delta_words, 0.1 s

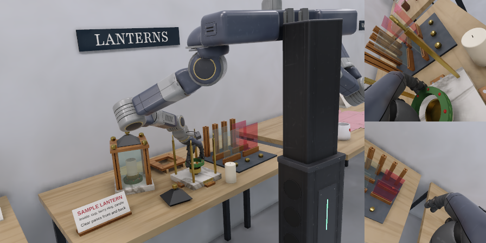R 548 177 1428, 0 100 0, -49 0 87, 96, tips 15 -12 123, 24 105 124, 6 106 125, -10 40 66, -22 39 59. L 18 501 1296, -8 100 6, -67 0 -74, 82, tips 15 1 125, 23 -97 127, 7 -95 125, -10 -43 56, -22 -42 51. Base. Camera 591, -2 23 97, 100 8 0

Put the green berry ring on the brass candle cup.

R right 0 tipaway 0t500500500i499500500m500500500r500500500l500500500 L left 1 down 7 tipaway 0 close 15t500489501i500501500m500510499r500500500l501501501 B500500500
